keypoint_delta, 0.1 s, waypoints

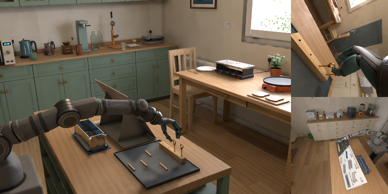R 105 605 1238, 34 91 -25, 86 -19 48, 22, tips 13 21 104, 18 56 105, 3 56 106. Base. Camera 716, -1 31 95, 100 4 0

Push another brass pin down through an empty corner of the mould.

R499516502511498504495500495t500504500i500494500m500494500 B500501499
